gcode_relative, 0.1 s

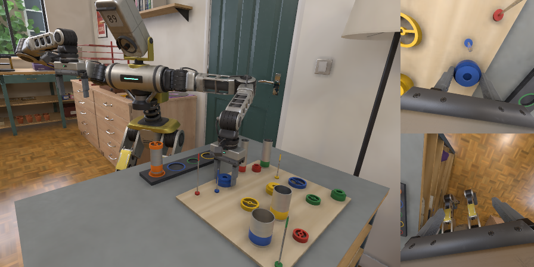R 312 -139 264, 0 0 -100, 0 -100 0, 110. L 351 510 27, 0 0 -100, -39 -92 0, 58. Base. Camera 1043 619 427, -91 -27 -32, -30 95 4

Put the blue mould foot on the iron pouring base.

T2 G91 G1 X0.0 Y0.0 Z2.5 A0.0 B0.0 C0.0 S47.9
